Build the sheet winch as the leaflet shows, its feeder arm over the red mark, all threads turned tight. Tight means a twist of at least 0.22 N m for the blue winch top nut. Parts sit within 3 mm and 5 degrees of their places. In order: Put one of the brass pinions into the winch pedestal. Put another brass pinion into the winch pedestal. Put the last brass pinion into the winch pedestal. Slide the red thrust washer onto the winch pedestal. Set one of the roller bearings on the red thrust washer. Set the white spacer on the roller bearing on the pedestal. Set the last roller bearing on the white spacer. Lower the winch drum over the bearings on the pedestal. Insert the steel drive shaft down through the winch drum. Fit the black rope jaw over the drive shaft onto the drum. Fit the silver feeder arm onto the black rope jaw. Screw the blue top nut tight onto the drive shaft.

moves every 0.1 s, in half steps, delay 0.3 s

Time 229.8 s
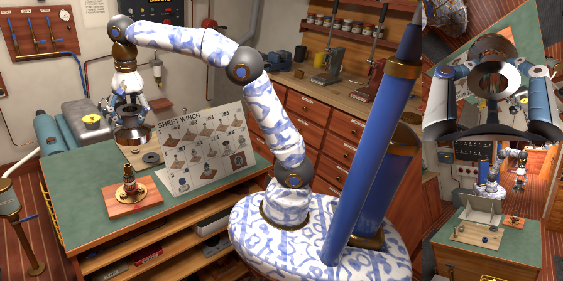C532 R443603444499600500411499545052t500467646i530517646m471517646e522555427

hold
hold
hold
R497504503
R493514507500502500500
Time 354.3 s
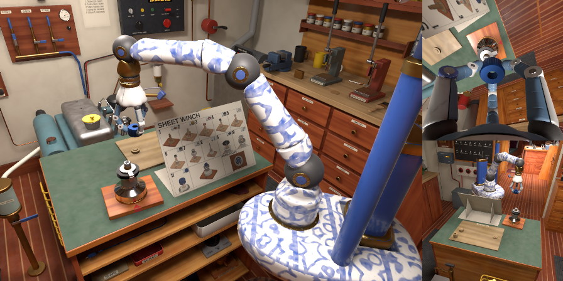C532 R442618453500600500459500409039t500472646i524513646m477513646e522562438

R464580514500486500500
R468574513500488500500
R477560510501490501500
R481546506501492501500
R489530502
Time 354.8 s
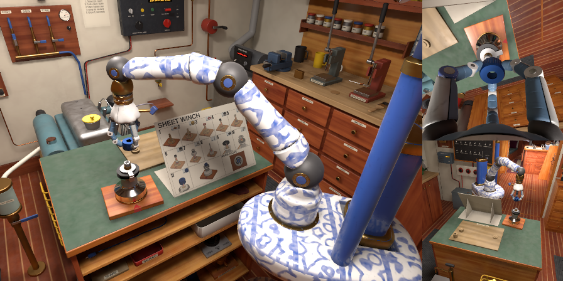C532 R434635456500600499469499405039t500472646i524513646m477513646e514570441

R494520503500498500500
R499508501
hold
hold
hold
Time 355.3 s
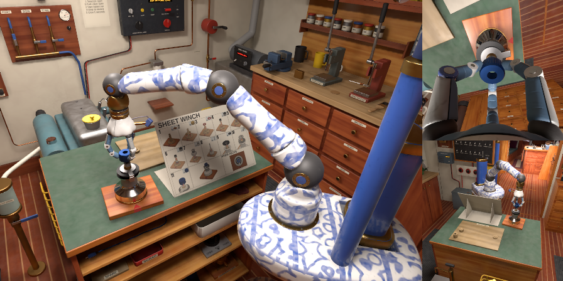C532 R430646458500600500475500403039t500472646i524513646m477513646e510575442

hold
hold
R499498501
hold
R499498499
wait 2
R503504503
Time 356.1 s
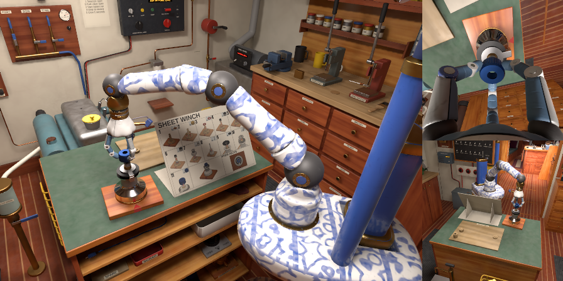C532 R430646458500600500475500403039t500472646i524513646m477513646e509576443

R504510504
R503520503
R501528501
R501530501
R500524500
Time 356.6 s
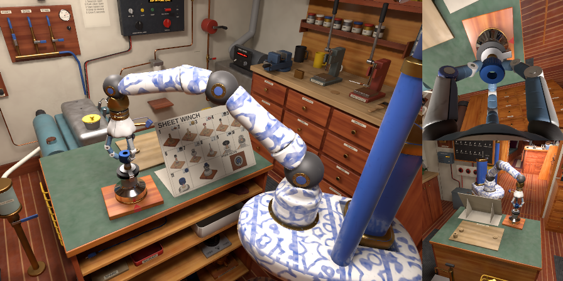C532 R430647458500600500475500403039t500472646i524513646m477513646e509576443

R500516500
R500512500
hold
hold
hold
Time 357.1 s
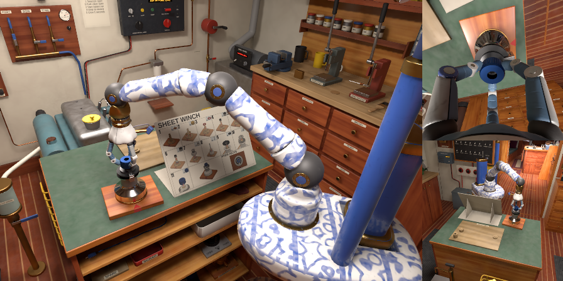C532 R430653458500600500475500403039t500472646i524513646m477513646e509577443

R500500500501514501500
R500500500501538501500
R500500500500566500500
R500500500497590500500
R500502500499604501500
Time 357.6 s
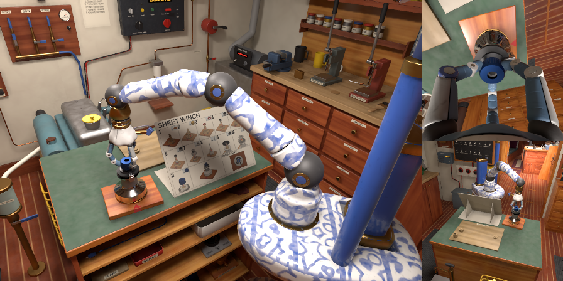C532 R430655458500600500471500404039t500472646i524513646m477513646e509577443

R501500499500608500500
R501500499500610500500
R501500499499608501500
R501500499499608501500
R501500499499608501500
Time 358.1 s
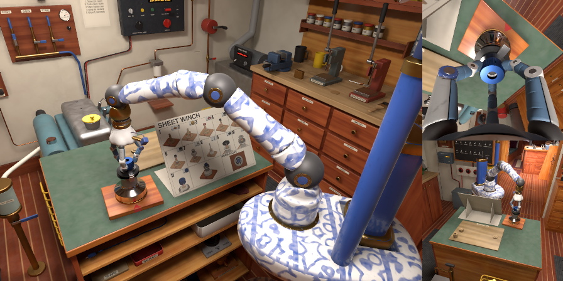C532 R430655458500600500412500453039t500472646i524513646m476513646e508576439

R501500499500608500500
R501500499500610500500
R500500497499608501500
R500500497499608501500
R500500497499608501500
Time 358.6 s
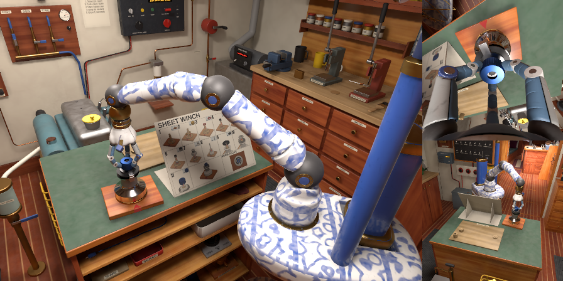C532 R430655459500600500411500546039t500472646i524513646m476513646e506577435

R500500497500610500500
R502500496500610500500t500526488i470480480
R500502497500610500500
R500502497499610501500
R499500496500610503500
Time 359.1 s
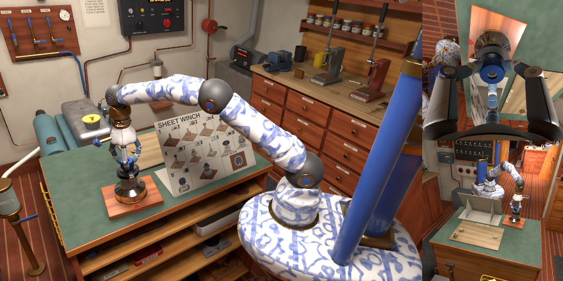C532 R430655459500600500489500599039t500472646i524513646m477513646e505577430

R499502496500608500500
R499502496500608500500
R500500497500598500500
R500500497500582500500
R499502499500558500500t500514495i482489492m517490492
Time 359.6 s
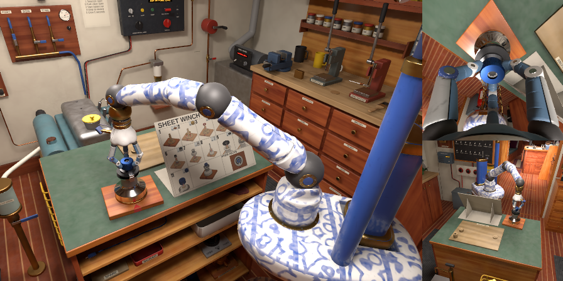C532 R430655459500600500576500564039t500472646i524513646m477514646e503579426

Rt500501500i499500500m500500501
Rt500499500i501500500m499500500
R499502499500500500500t500498500i501500500m499500500
Ri501500499m499500499
R501500499t500498500i501501500m498500500
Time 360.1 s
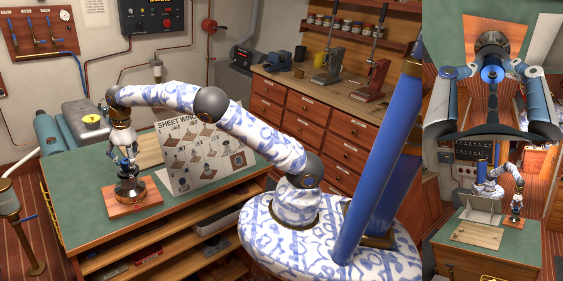C532 R430655458500600500600500508041t500472646i526513647m477515646e502580423

Rt500497500i501501500m497501500
R500498500t500499500i501501500
hold
hold
Rt500499500i500501500m499501500
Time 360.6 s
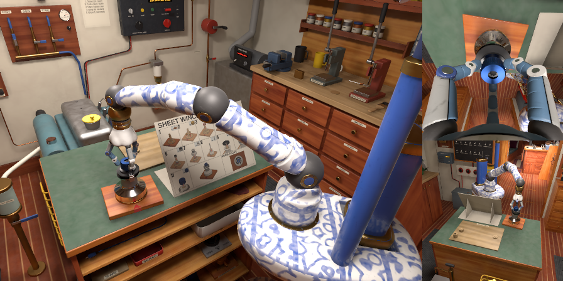C532 R430655458500600500600500508047t500468646i528514647m474516647e502580423

hold
Ri500501500m499500500
Ri500501500
hold
R500500500500486500500
R500500500500460500500
R500498500500430500500
R500498500500406500500
R501500501500392500500
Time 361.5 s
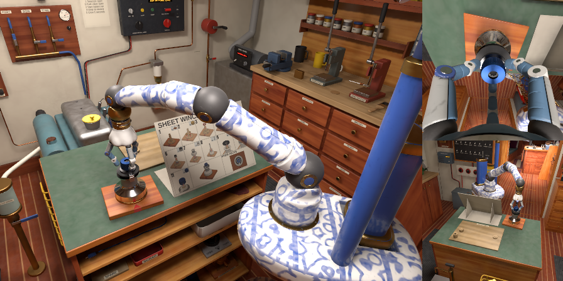C532 R430655458500600500599500515050t500467646i529516647m472517647e502580423

R500500500501388499500
R500498500501388499500
R500498500500386500500
R501500501500386500500
R501500501500388500500
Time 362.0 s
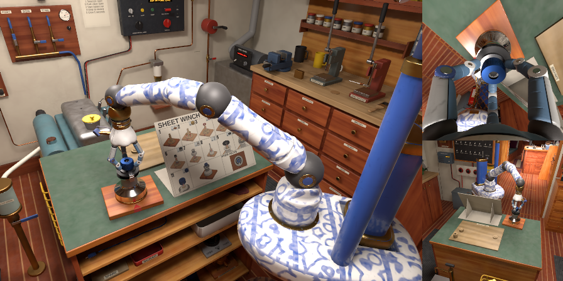C532 R430655458500600500559500580050t500467646i529516647m471517647e504578427

R500500500500388500500
R500500500500388500500
R500500500501388499500
R500498500501386499500
R500498500500386500500
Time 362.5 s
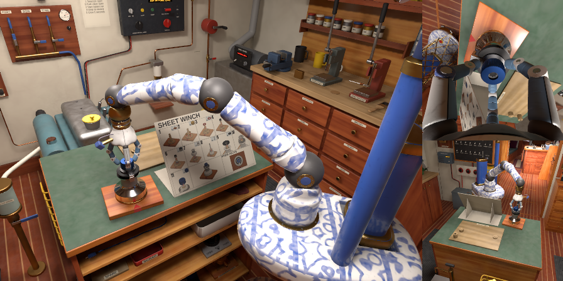C532 R430655458500600500462500593050t500467646i529516647m471517647e505577432

R500498503500386500500
R501500501501388499500
R500500500501388499500
R500500500500388500500
R500500500500386500500
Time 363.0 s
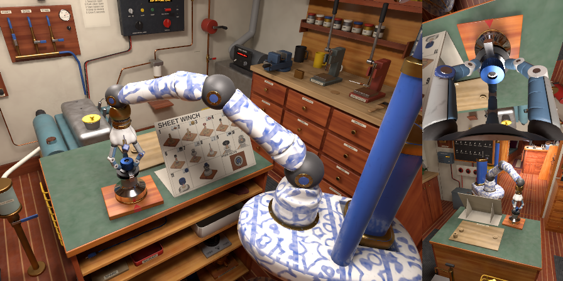C532 R430655458500600500400500506050t500467646i529516647m471517647e507576437

R500500500501386499500
R500500500501386499500
R500500500500386500500
R501500501500386500500
R501500501501388499500
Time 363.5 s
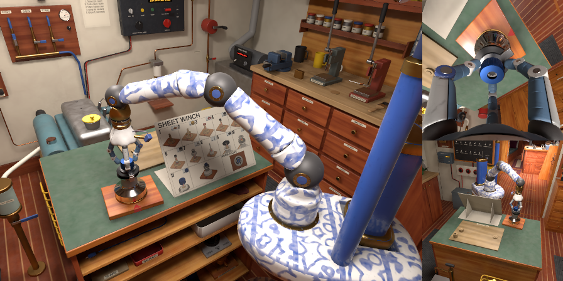C532 R430655458500600500442501419050t500467646i529516647m471517647e508577442

R500500500501386499500
R500500500500398500500
R500498500500416500500
R500498500501442501500
R500500500501472501500
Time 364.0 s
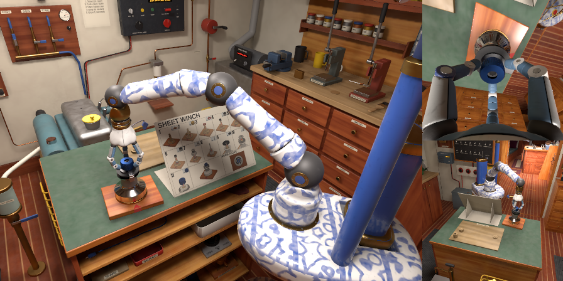C532 R430655458500600500539500408050t500467646i529516647m471517647e509578447

hold
hold
Rt500505500i495497500m505497500
Rt500511500i490495500m510494500
Rt500512500i489494500m511494500
Rt500502499i498499499m503498499
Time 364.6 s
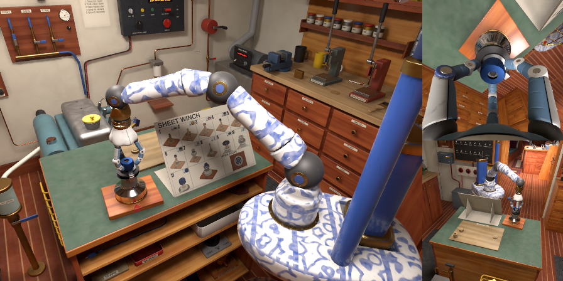C532 R430655458500600500568501427050t500467646i529516647m471517647e510578449

Rt500510495i486492493m513492493
Rt500520490i474485485m525485485
Rt500527486i467481478m532481478
Rt500526487m531482480
Ri468482479
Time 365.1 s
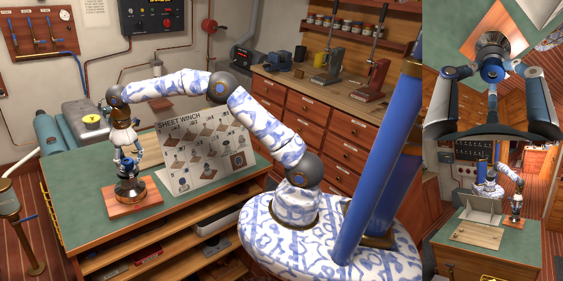C532 R430655458500600500568501426041t500472647i525514647m476514647e510578449

Ri468482480
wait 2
R501498499500526500500
R501498499500556500500
R501498499499584501500
R500498500499602501500
R501498499497610500500
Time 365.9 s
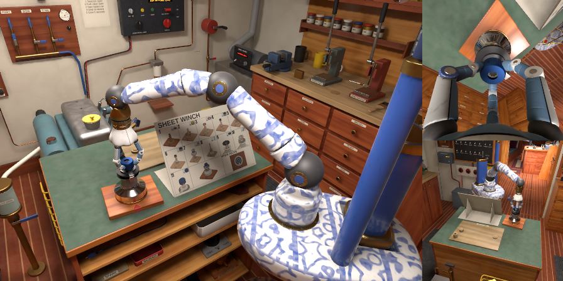C532 R430655458500600500563501422038t500473646i524514646m477513646e510578448

R501498499497612500500
R500498497500610500500
R500498497500612500500
R500498497499612501500
R500498497499612501500
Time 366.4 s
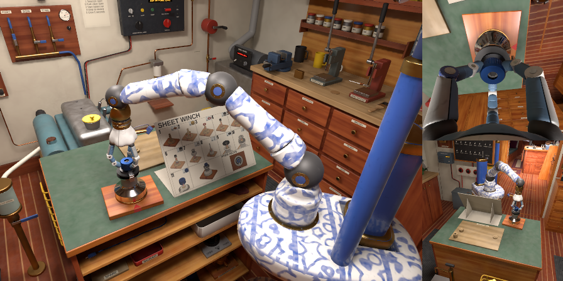C532 R430655458500600500480500402038t500473646i524514646m477513646e509577444

R500498497499610501500
R500498497499610501500
R500498497499612501500
R500498497499612501500
R500498497499610501500
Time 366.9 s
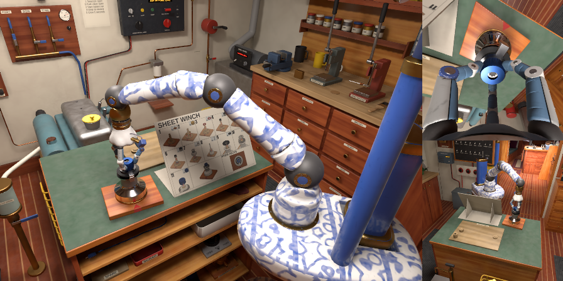C532 R430655459500600500407500464038t500473646i524514646m477513646e508576439

R499498499500610500500
R499498499500612500500
R499496499499612501500
R499498499500612503500
R499498499501612501500
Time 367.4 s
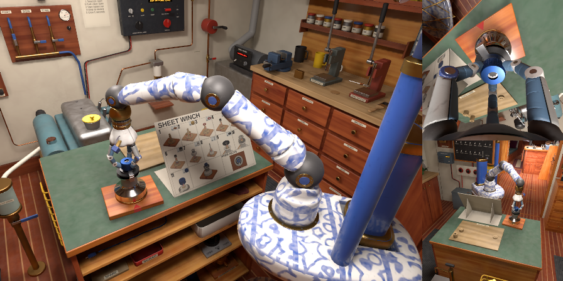C532 R430656458501600500419501559038t500474646i523514646m477514646e506577434

R499498499500612500500
R499498499499610501500t500524488i469480480m532482480
R499498499500612503500
R500498497501612501500
R500498500500612500500
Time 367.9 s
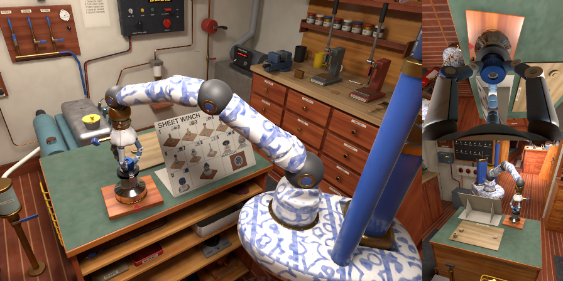C532 R430656458500600500496500600038t500474646i524514646m477514646e504578430

R500498500500610500500
R501498499500592500500
R501498499500574500500t500518492i475485486m524485486
R501498499500542500500t500507498i490495497m509495497
Rt500499500i500501500m499500500
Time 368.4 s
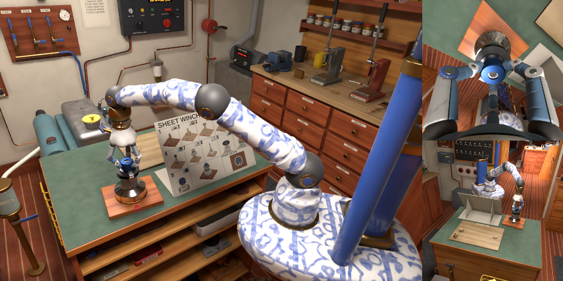C532 R430656458500600500587500549038t500474646i524514646m477514646e503579425

R500498500i500501500m499501500
R500498500500500500500t500499500i500501500m498501500
Rt500499500i500501500m498501500
Rt500497500i502502500m497501500
Ri502502499
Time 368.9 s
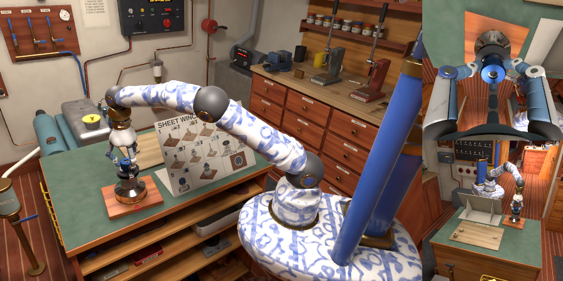C532 R430655458500600500599500517043t500471646i527515647m476516647e502580423

Rt500499499
Rt500499500m498501500
Rt500499500m498500500
Rt500498501
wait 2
R500500500500474500500
R500500500500444500500
R500500500500416500500
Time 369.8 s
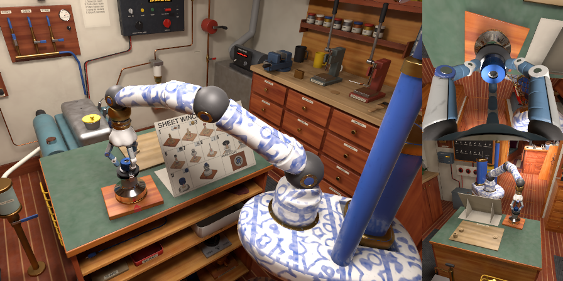C532 R430655458500600500599500517051t500467646i529517646m472517647e502580423

R500498500500398500500
R501498501500390500500
R501498501500388500500
R500500500501388499500
R500500500501388499500
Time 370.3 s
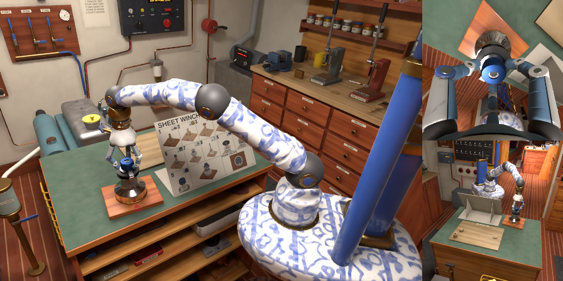C532 R430655458500600500576500565051t500467647i529517646m471517647e503578426

R500500500500388500500
R500500500500388500500
R500500500500388500500
R500498500500390500500
R501498501500390500500
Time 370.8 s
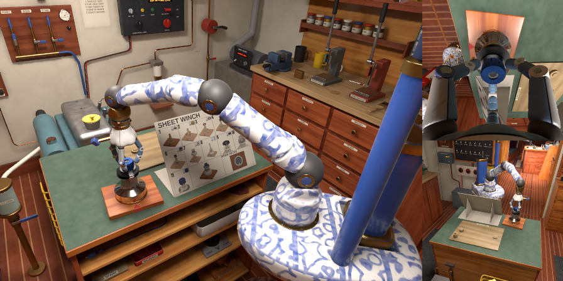C532 R430655458500600500486500599051t500467647i529517646m471517647e505577431

R500500500501390499500
R500500500501388499500
R500500500501388499500
R501498501500388500500
R501498501500390500500
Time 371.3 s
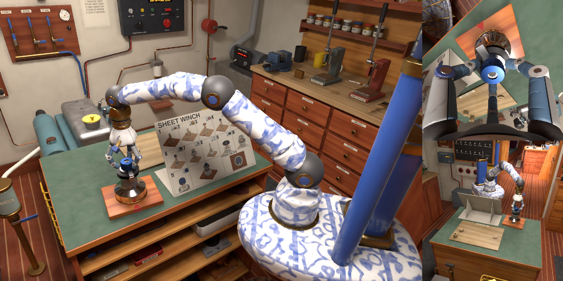C532 R430655458500600500413500550051t500467647i529517646m471517647e507576436

R500500500500388500500
R500500500501388499500
R500500500501388499500
R500500500501388499500
R500500500500388500500
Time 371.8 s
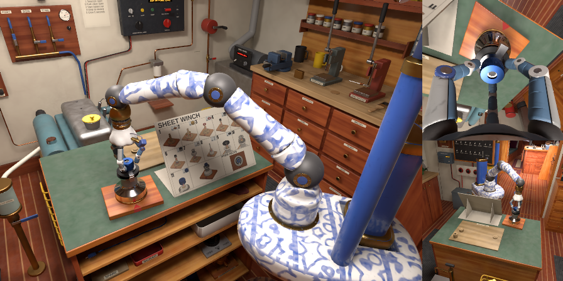C532 R430655458500600500416500445051t500467647i529517646m471517647e508576441

R500500500500388500500
R500500500500390500500
R501500501501394499500
R501500501501406501500
R500498500501426501500
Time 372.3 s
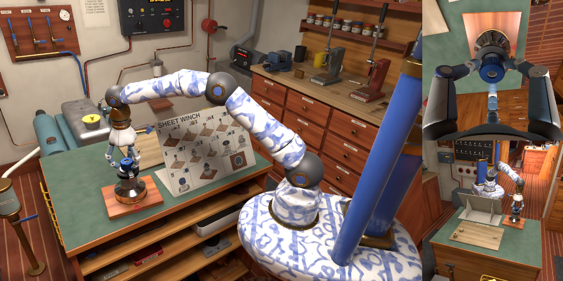C532 R430655458500600500502500400051t500467647i529517646m471517647e509577446

R500498500500458500500
hold
hold
Rt500503500i498499500m502498500
Rt500509500i493496500m507496500
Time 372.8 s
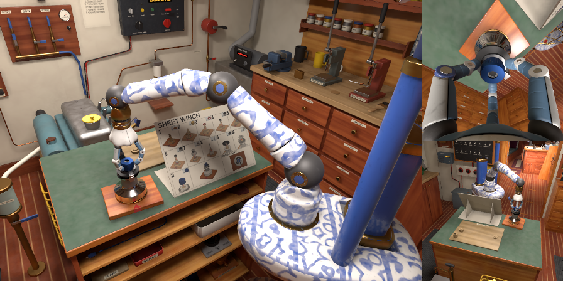C532 R430655458500600500568500427051t500467647i529517646m471517647e510578449

R500500500500500500500t500512500i490495500m510494500
Rt500512500i490495500m511494500
Rt500505498i494497498m506496498
Rt500515492i482489490m519489489
R501502499t500525486i471482481m530482480
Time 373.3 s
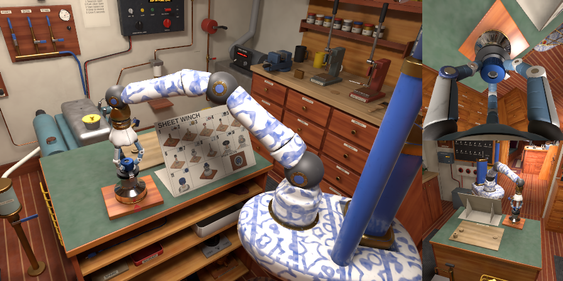C532 R430655458500600500568500427041t500472647i526515647m476514647e510579449

Rt500528485i468481479m532481478
Rt500527486i469482480m531482479
Ri469482481
Rm531482480
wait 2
R501498499500526500500
R501498499500556500500
R501498499500584500500
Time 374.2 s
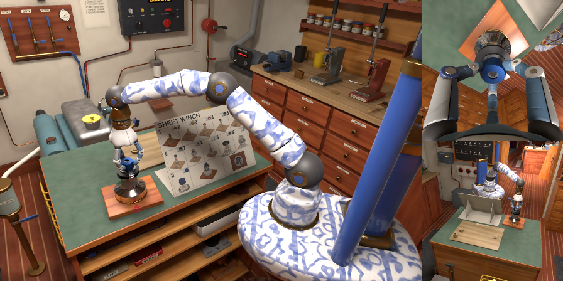C532 R430656458500600500569500427038t500474646i524514646m477513646e510579449

R501498499499602501500
R501498499499610501500
R501498499499614501500
R501498499500614500500
R501498499500612500500
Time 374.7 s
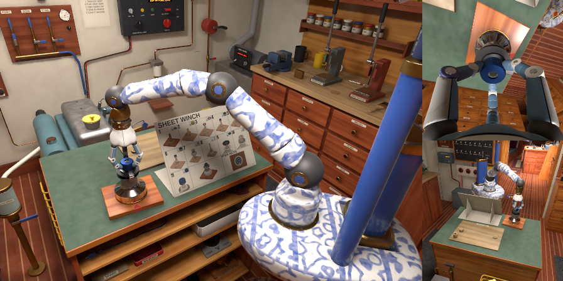C532 R430656458500600500522500402038t500473646i524513646m477513646e509578446

R500498497499612501500
R500498497499612501500
R500498497499612501500
R500498497499614501500
R500498497499614501500
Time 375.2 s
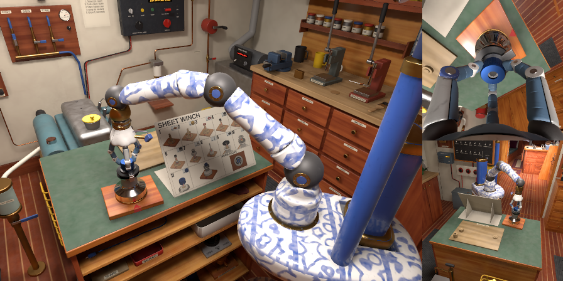C532 R430656459500600501437501423038t500474646i524514646m477513646e508577441

R500498497499612501500
R499498496500612500500
R499498496500612500500
R497498497499612501500
R499498499500612503500
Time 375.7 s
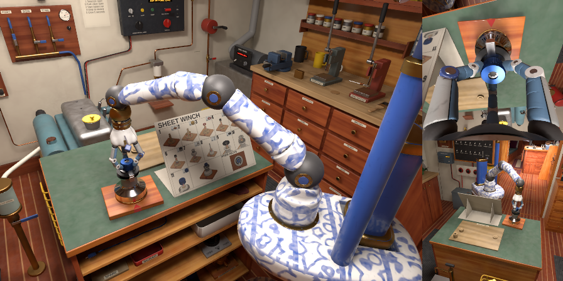C532 R430656459500600500402500521038t500474646i524514646m477514646e507576437

R499498499500612503500t500525487i470481480m531481479
R499498499499614501500
R499498499499614501500
R499498499500612500500
R499498499500612500500
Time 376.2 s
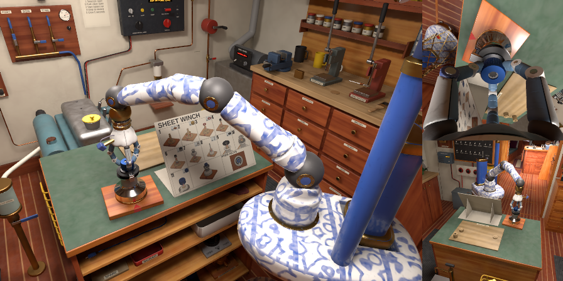C532 R430656458500600500456500590038t500474646i524514646m477514646e505577432

R499498499500610500500
R499498499501612501500
R500498500501610501500
R500498500499594501500
R500498500499574501500t500520492i475485487m524484487
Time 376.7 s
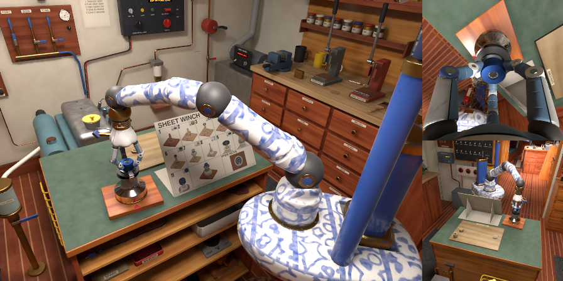C532 R430656458500600499553500585038t500474646i524514646m477514646e503578427

R500498500500542500500t500507498i491495497m508494497
Rt500499500i500501500m499500500
Ri501501500m499501500
Rt500499500i501501500m499501500
Rt500499500i501501500m499501500
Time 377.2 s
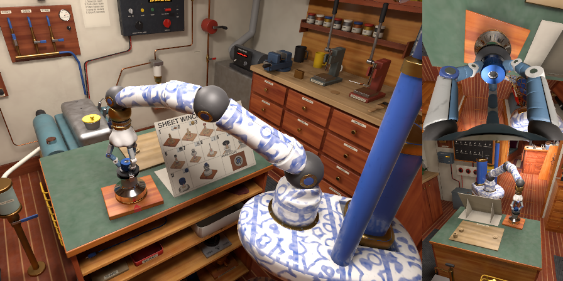C532 R430656458500600500598500518039t500473646i525514646m477514646e502580424

Rt500497500i502502500m497502500
Rt500497499
Ri501501500m497501500
Rt500498500
Rm498500500
hold
